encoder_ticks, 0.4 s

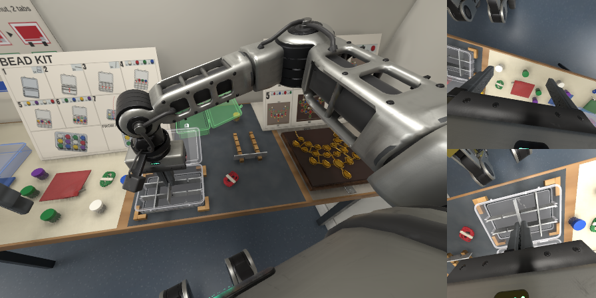R joints 92 14 -102 103 -90 78 -76, 369 10 58, 0 1 -100, 26 96 1, 2. L joints 125 70 -116 123 -76 90 -140, 350 283 172, 0 0 -100, 19 98 0, 110. Torso joints 311. Base. Head -23 49. Camera 112 -31 431, 61 -26 -75, -39 -92 0
3100,2202,892,3216,1025,2940,1186,2,3474,2840,727,3452,1182,3068,452,110,311,0,0,2048,1784,2602

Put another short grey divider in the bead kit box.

3089,2197,881,3211,1011,2932,1189,0,3474,2840,727,3452,1182,3068,452,110,311,0,0,2048,1784,2602
